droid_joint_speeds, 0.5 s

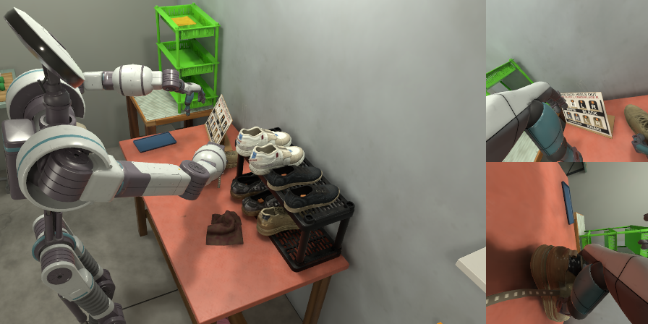R joints 68 -10 -93 42 77 -14 -72, 772 380 80, 70 17 -70, -24 97 0, 58, tips 24 26 153, 30 106 157, 6 102 154. L joints 39 68 -35 102 30 -66 63, 699 560 307, 16 9 -98, -84 -50 -18, 98, tips 21 1 153, 30 -117 155, 6 -117 155. Torso joints 561. Base. Camera -20 -1189 1399, 40 69 -61, 88 -46 7

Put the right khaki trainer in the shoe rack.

[-0.09, 0.32, 0.25, 0.79, -1.15, -0.40, 1.00, 0.71, -0.004, 0.010, -0.002, 0.000, -0.013, -0.005, 0.001, -0.011, -0.001, 0.00, 0.00, 0.00, 0.00, 0.00, 0.00, 0.00, 0.18, 0.000, 0.000, 0.000, 0.000, 0.000, 0.000, 0.000, 0.000, 0.000, 0.000, 0.000, 0.000, 0.000]
